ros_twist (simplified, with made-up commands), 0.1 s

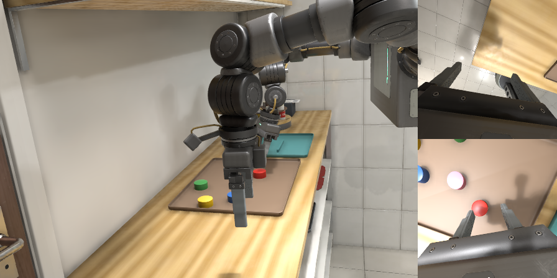R 506 -79 71, 31 13 -94, 40 -92 1, 59. L 480 541 181, 0 0 -100, 0 -100 0, 110. Base. Camera 382 1220 504, 21 -94 -27, -98 -19 -10

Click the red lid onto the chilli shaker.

right_twist: {linear: {x: -0.002, y: 0.057, z: -0.052}, angular: {x: 0.06, y: 0.05, z: 0.03}}
right_gripper: {position: 0.059}
left_twist: {linear: {x: 0.000, y: 0.000, z: 0.000}, angular: {x: 0.00, y: 0.00, z: 0.00}}
left_gripper: {position: 0.110}
cmd_vel: {linear: {x: 0.000, y: 0.000}, angular: {z: 0.00}}
